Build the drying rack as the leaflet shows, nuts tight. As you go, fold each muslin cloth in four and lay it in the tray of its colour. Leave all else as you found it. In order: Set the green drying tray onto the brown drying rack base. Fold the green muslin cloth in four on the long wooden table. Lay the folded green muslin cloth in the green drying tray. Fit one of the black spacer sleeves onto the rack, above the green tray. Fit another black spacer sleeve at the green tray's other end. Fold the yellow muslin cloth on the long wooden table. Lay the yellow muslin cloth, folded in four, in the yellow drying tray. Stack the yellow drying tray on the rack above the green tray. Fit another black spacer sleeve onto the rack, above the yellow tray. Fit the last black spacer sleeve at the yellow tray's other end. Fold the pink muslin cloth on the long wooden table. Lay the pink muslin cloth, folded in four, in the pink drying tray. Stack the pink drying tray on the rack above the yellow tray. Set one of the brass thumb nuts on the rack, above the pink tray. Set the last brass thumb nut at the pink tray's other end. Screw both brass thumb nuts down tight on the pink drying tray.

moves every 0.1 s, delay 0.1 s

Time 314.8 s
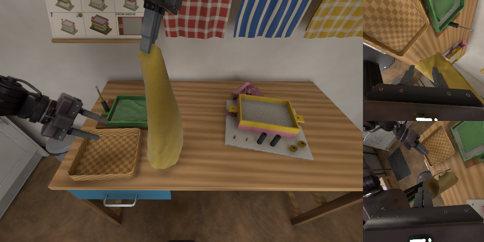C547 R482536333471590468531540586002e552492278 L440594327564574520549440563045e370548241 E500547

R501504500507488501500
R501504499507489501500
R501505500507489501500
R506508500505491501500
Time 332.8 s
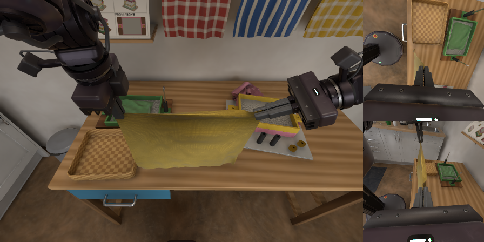C547 R544567317415552510500480598002e631551238 L464567317500598521500479598002e400497261 E500547

hold
hold
hold
hold
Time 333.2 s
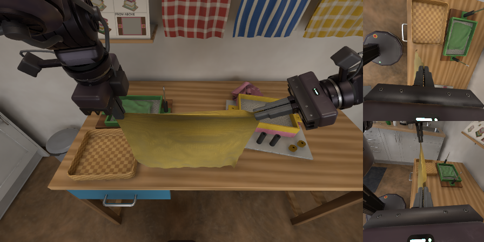C547 R544567317415552510500480598002e631551238 L464567317500598521500479598002e400497261 E500547

hold
hold
hold
hold
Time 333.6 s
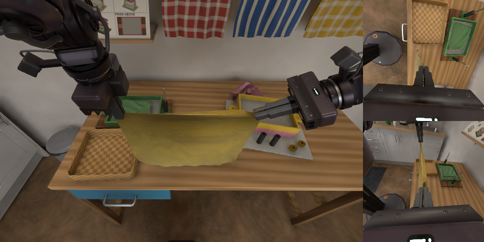C547 R544567317415552510500480598002e631551238 L464567317500598521500479598002e400497261 E500547

hold
hold
hold
hold
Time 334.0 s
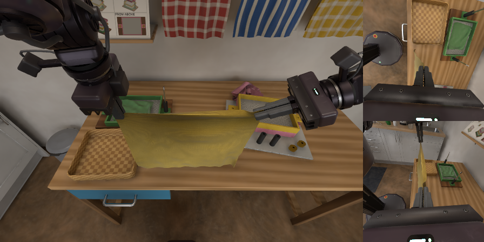C547 R544567317415552510500480598002e631551238 L464567317500598521500479598002e400497261 E500547

hold
hold
hold
hold
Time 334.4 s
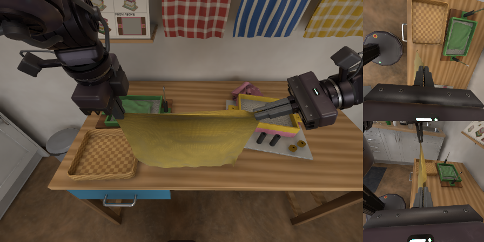C547 R544567317415552510500480598002e631551238 L464567317500598521500479598002e400497261 E500547

hold
hold
hold
hold
hold
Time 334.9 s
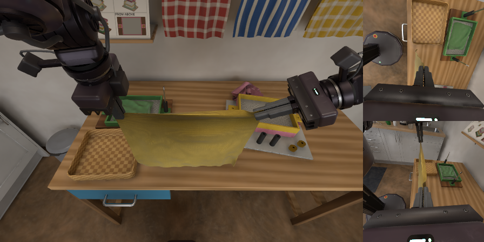C547 R544567317415552510500480598002e631551238 L464567317500598521500479598002e400497261 E500547

hold
hold
R499502497500501496500 L498503497
R499507495500502493500 L498507495
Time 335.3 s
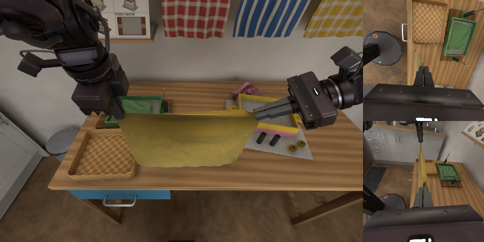C547 R544567317415552511500480598002e631551238 L464567317500598521500479598002e400497261 E500547

R499511493501502490500 L498511493
R500514492501502487500 L498514492
R501516496500502488500 L498517496
R500517502500502490500 L498518502
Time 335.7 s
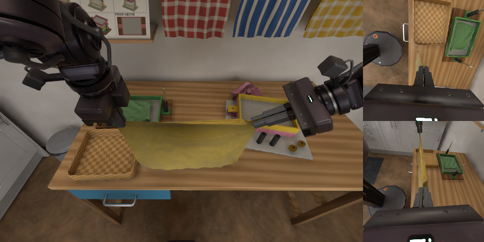C547 R544573315425565514500479598002e631549239 L463573314500598521500479598002e399499262 E500547

R500518508500502493500 L498518508e504501509
R501517512500501495500 L499517512e506500510
R501516514500501496500 L499516514e506503513
R500516515500501496500 L498516514
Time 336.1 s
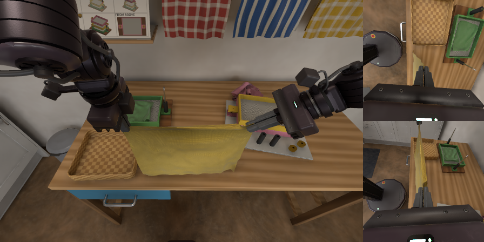C547 R544581319432571515500480598002e631547243 L463581319501598520500480598002e399501265 E500547

R500515515 L498515515
R501515515499501498500 L498515515499500501500
R501515516 L498514515
R501515516499500499500 L498514516
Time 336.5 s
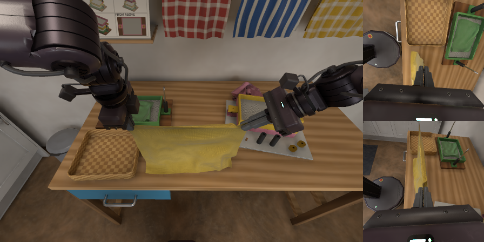C547 R544588325434574514500481598002e629544249 L463588325500598519501481598002e402503271 E500547

R500515516499500499500 L498515516500499500500
R500515516499501499500 L498515516499499500500
R500514516 L498515516
R501514516499501499500 L498514515
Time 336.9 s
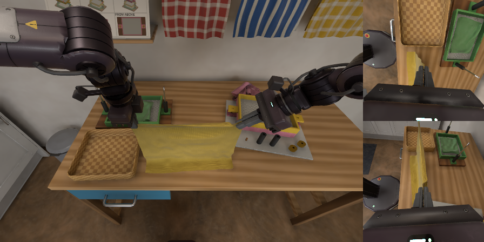C547 R544595333435575513500482598002e627542256 L463594333500598518500482598002e404505277 E500547

R501514516 L498514515
R501515516500500499500 L498514516500500500500
R501514516 L498514517e507513516
R500514516 L498514517500500501500e507514516
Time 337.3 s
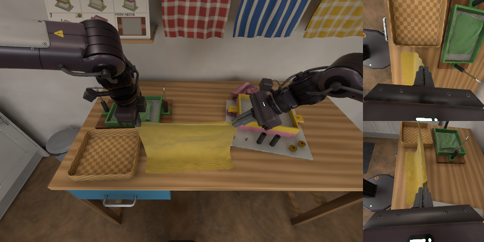C547 R544600339435575513500483599002e625541262 L463600339500598518500482598002e407508282 E500547

R500514517 L498514517e509511514
R501514517e491497517 L498514517e510509513
R501514516 L498514517
R501513516 L498513516e507513513
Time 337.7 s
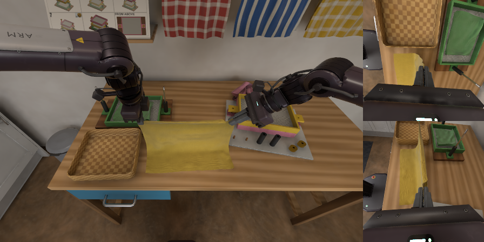C547 R544606347435575512499483599002e622541268 L463606346500599517500483599002e410513287 E500547

R501513515 L498512515e505517513
R501512514 L498512514
R501509511 L498509511
R501506507 L498506508
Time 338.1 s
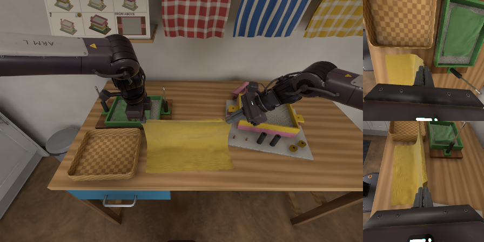C547 R544613354435575512499483599002e618541274 L463613354500599517500483599002e412518292 E500547

R501503503
hold
L498499499
hold
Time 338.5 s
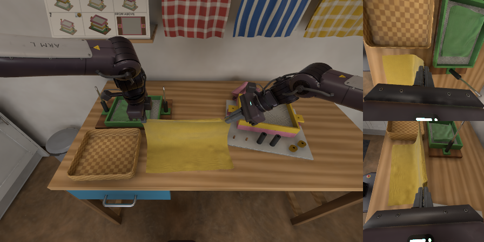C547 R544614356435575513499483599002e617542276 L463614356500598517500483598002e413520293 E500547

hold
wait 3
R502501498501501499500 L499501496501500500500
R502502495502501499500 L499502492502500500500
R503504492503500498500 L500504488503500500500
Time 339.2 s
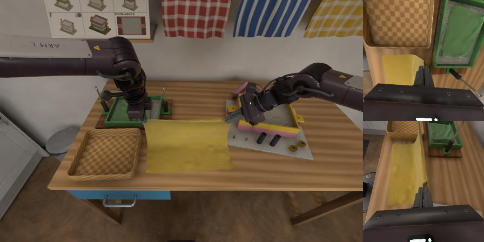C547 R544614356436575513500483598002e617542276 L463614356500598518500482598002e413520293 E500547

R504505491504500498500 L501505485504500500500
R504506490504501498500 L501506484504500501500
R504508489504501498500 L501507483505500501500
R504510488505501498500 L501509483505499500500
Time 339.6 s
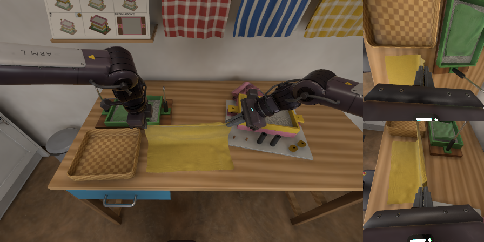C547 R545616352437576517500477597002e620543272 L465617350500597523501477597002e410520292 E500547

R504511486506501499500 L501511484505499500500
R504512485506501499500 L501512485506500500500
R504513485505500499500 L500512484506500500500
R504512486505500499500 L500512484506500500500
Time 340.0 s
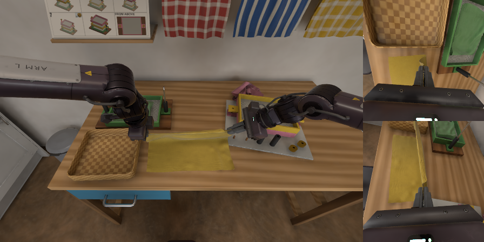C547 R546621347439575524500469595002e624546265 L466621343500595531500469595002e407522291 E500547

R504513485506501499500 L501513485505500500500e496514504
R504513485506501499500 L500513486505500501500e497515505
R503513486506501499500 L500513486506500501500
R503514486506501499500 L500514486506500500500
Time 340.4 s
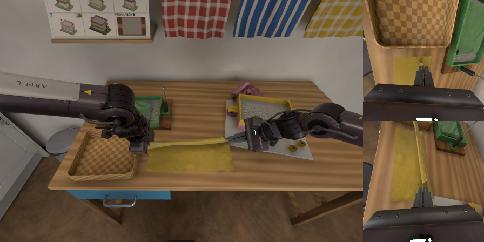C547 R547627341439574530500462592002e627549259 L467627337500592538500462592002e404527292 E500547

R503514486506501498500 L500514486506500500500
R503514487506501498500 L500514487507499501500
R503514488506501498500 L500515488507500501500
R503515487506501498500 L500515487506500500500e504515507
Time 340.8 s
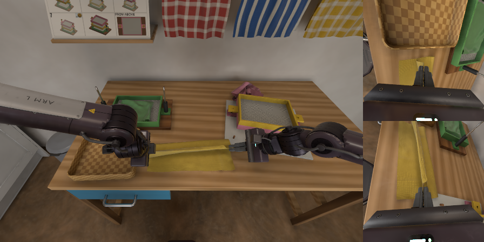C547 R548632336441572536500455589002e629552253 L468632332501589546500454589002e405531294 E500547

R502515487506502498500 L499514487505500500500e500522506
R502514488505502498500 L499514487504500500500
R501512489504502498500 L499512489504500500500
R501509491503502498500 L499509491
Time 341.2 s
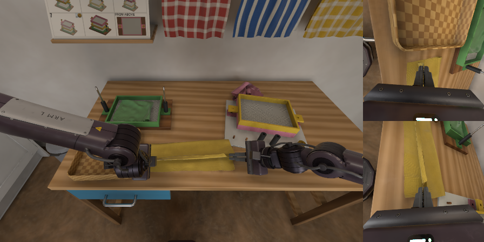C547 R549640330443570544500447585002e630554249 L468640327501584553500447584002e406538296 E500547

R502507492 L499507493502500501500
R501503496501501499500 L498504496
R501501498
L498500499
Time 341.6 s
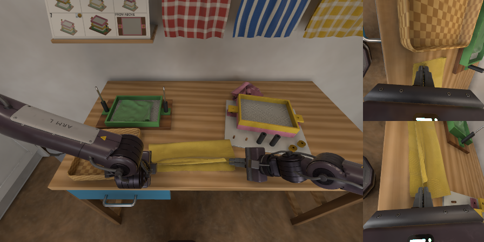C547 R549643328445570546500444583002e630555247 L469643324500583556501444583002e408541298 E500547

hold
hold
R501499500500500499518 L498499499500499500518
hold
hold
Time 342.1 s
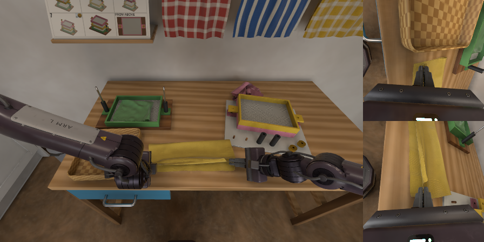C547 R549643328445570546499444583002e630555247 L469643324500583556500444583002e408541298 E500547

R501500499500501500500
hold
hold
hold
hold
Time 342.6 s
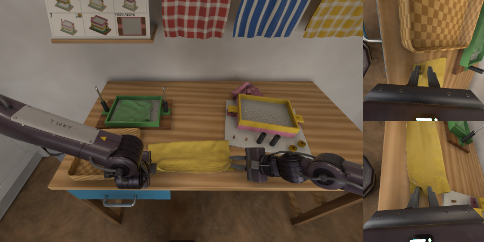C547 R549643328446570546500445583020e630555247 L468643324500583556500444583020e408541298 E500547

hold
R502496495 L499497494
R506493491 L498494489
R510489488 L496489485
R513485486 L495484483
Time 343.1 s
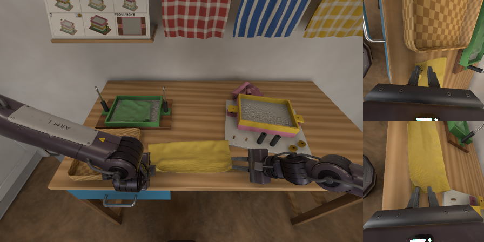C547 R551642326446570546500445583020e631555243 L468642322500583556500444583020e408540298 E500547

R515480487 L494479483
R516476489 L494474485e495482493
R515475490498501500500e499498474 L493473487499501500500e489480488
R513476492496502501500 L495476489497503499500e478489482
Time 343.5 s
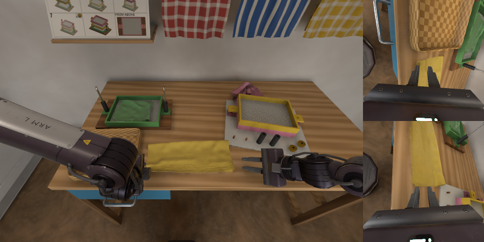C547 R558632320446570547500445583020e631555229 L465631315500583556500444583020e406535296 E500547

R509481494494503502500 L501482491496504497500e464525480
R506485498493503502500 L497486496495504498500e458555477
R505487499492503502500 L491489500495503499500e465552476
R506486498492504502500 L492491501497503499500e477534479
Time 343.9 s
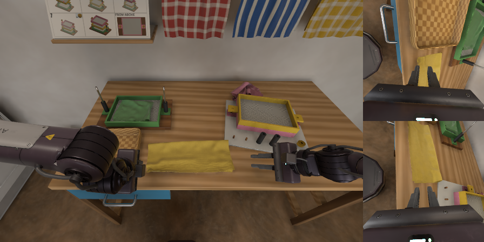C547 R562625319446573542505453588020e631555223 L464624312505586550503450586020e392544287 E500547

R508482497490506502500 L496495500e491517490
R508482496489506503500e501498506 L499498499e497504498
R505489497493503502500 Le501501501
R501496499
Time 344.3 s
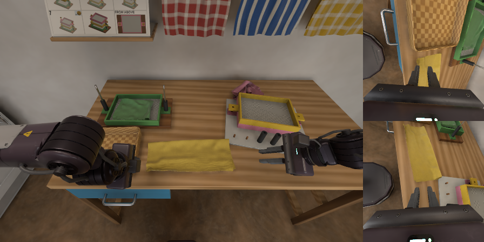C547 R566616318446576536514466593020e631555223 L463620313507587549505451587020e386552281 E500547

hold
hold
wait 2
L500500499
hold
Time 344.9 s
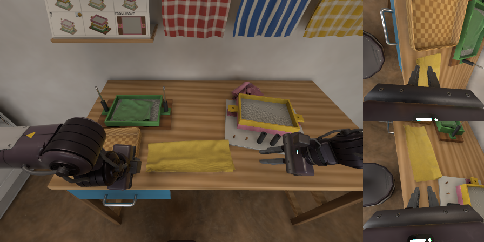C547 R566617318446577535514467593020e631554223 L463621313507587549505451587020e386552281 E500547

hold
R498500500498503499500 L500498500500501501500
R498500502496506499503 L499496501499503501500e498493498
R497501503494508499500 L498495503499505501500e494492494
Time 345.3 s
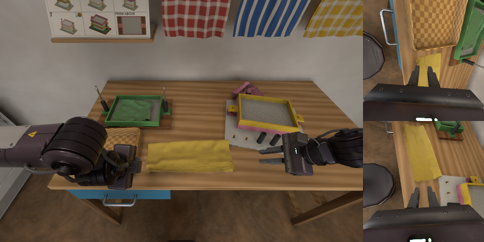C547 R566617318448578535517469594020e631554224 L463621313507587548507451587020e386552282 E500547

R496501504492510499500 L498495504500505501500e495493494
R495501505491511498500 L498494504500506501500e495493494
R495502505490512498505 L498492504500507501500e494493492
R495502505490513498500 L498492505500508502500e494491491
